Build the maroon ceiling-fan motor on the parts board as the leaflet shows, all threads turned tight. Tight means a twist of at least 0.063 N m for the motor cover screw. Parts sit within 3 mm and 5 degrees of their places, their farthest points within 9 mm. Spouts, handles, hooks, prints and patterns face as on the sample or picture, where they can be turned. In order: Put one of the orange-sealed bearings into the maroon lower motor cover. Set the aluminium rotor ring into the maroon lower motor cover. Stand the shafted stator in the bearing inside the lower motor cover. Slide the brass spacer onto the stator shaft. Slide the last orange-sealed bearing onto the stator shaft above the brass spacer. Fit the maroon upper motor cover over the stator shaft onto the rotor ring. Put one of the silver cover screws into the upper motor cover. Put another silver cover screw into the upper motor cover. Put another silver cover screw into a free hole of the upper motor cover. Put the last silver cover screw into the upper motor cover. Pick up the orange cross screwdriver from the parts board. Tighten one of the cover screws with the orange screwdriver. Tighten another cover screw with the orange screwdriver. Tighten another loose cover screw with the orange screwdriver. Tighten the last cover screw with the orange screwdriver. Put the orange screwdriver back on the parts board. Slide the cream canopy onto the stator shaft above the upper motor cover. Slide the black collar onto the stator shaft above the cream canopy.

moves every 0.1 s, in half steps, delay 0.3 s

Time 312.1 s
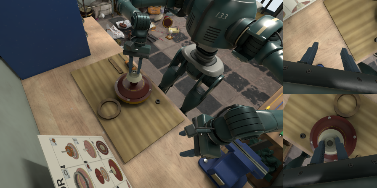C555 R501630369493592462401500517027e483593461 L542623286466594504513500599058e634582299

R500528500
R500518500
R498512500
hold
hold
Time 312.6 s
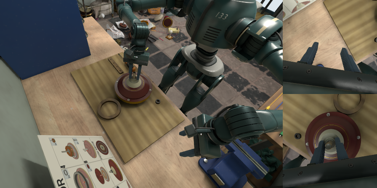C555 R501640369494592462401500517027e484598462 L542623286466594504513500599058e634582299

hold
R500502500500500500508
hold
R500500500
hold
hold
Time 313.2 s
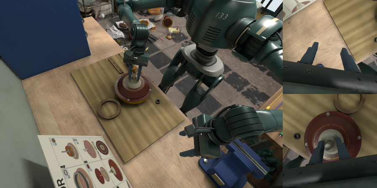C555 R500641369494592462401500517035e484599462 L542623286466594504513500599058e634582299

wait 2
R500480500500500500509 L500478502500498500500
R501462506 L499460510500496500492
R502456536500504500500 L494470544500490500500
R497458568500506500500 L486494577500486500500
R486464585502506498500 L485518593500484500500
